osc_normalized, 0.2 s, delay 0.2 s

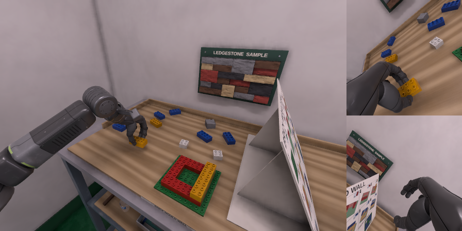R 450 -367 360, 49 -18 -85, 80 -30 52, 51, tips 15 14 124, 24 79 125, 7 80 125, -10 40 66, -21 39 60. L 636 160 68, 0 -1 -100, -91 42 0, 27, tips 15 -25 124, 24 -67 125, 7 -67 125, -10 -40 63, -21 -40 56. Base. Camera 176 3 427, 88 4 -48, 4 -100 -1

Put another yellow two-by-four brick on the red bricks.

[-0.001, -0.002, 0.000, 0.000, 0.000, 0.000, -0.06, 0.000, 0.000, 0.000, 0.000, 0.000, 0.000, 0.000, 0.000, 0.000, 0.000, 0.000, 0.000, 0.000, 0.000, 0.000, -0.112, -0.274, 0.020, 0.002, -0.001, -0.021, 0.76, 0.000, 0.000, 0.000, 0.000, 0.000, 0.000, 0.000, 0.000, 0.000, 0.000, -0.001, -0.011, -0.003, 0.001, -0.010, 0.000, 0.000, 0.000]
